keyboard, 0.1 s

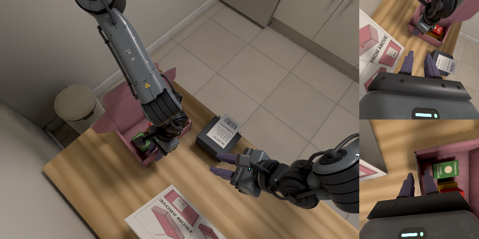R -62 752 198, -28 93 -25, -67 0 75, 28. L 119 577 122, -59 74 32, 49 0 87, 30. Base. Camera 1595, 2 92 40, 100 -3 0

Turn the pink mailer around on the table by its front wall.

-
